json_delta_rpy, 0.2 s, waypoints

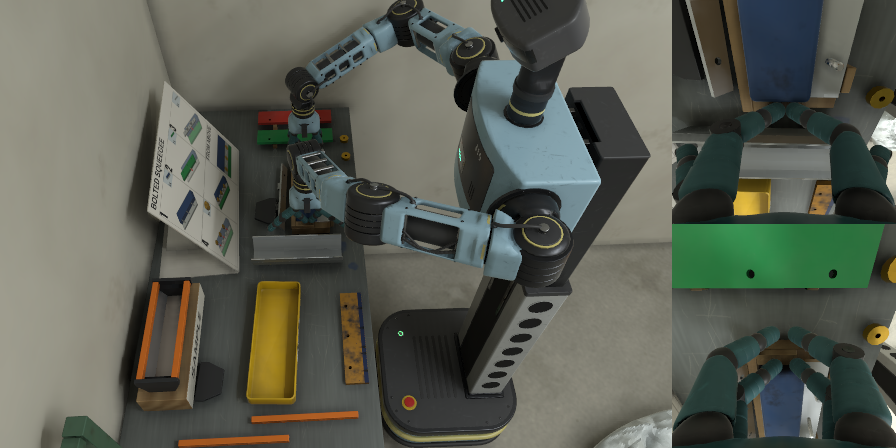R 445 -383 51, 0 0 -100, -100 -2 0, 7, tips 19 -11 131, 19 12 131, -19 14 132, -19 -10 130. L 440 -113 54, 0 9 -100, -100 -2 0, 0, tips 19 9 130, 19 -7 131, -19 -92 115, -19 92 115. Base. Camera 412 704 1125, -3 -61 -80, -100 4 1

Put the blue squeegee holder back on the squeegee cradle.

{"right": {"position": {"x": 1.7, "y": 1.2, "z": -0.9}, "rotation": {"roll": 0.0, "pitch": 0.0, "yaw": -0.1}, "thumb": {"thumb_x": 0.1, "thumb_y": -0.2, "thumb_z": 0.1}, "index": {"index_x": 0.0, "index_y": 0.3, "index_z": 0.1}, "middle": {"middle_x": 0.0, "middle_y": -6.0, "middle_z": -2.0}, "ring": {"ring_x": 0.0, "ring_y": -8.0, "ring_z": 2.0}}, "left": {"position": {"x": 0.7, "y": -1.1, "z": -1.1}, "rotation": {"roll": -0.1, "pitch": 0.1, "yaw": 0.1}, "grip": 0.03, "thumb": {"thumb_x": -2.0, "thumb_y": 4.0, "thumb_z": 6.0}, "index": {"index_x": 0.0, "index_y": -0.8, "index_z": 0.3}, "middle": {"middle_x": 0.0, "middle_y": 0.3, "middle_z": 0.4}, "ring": {"ring_x": 0.0, "ring_y": 0.1, "ring_z": 0.2}}, "base": {"forward": 0.0, "left": -0.1, "turn_left": 0.0}}
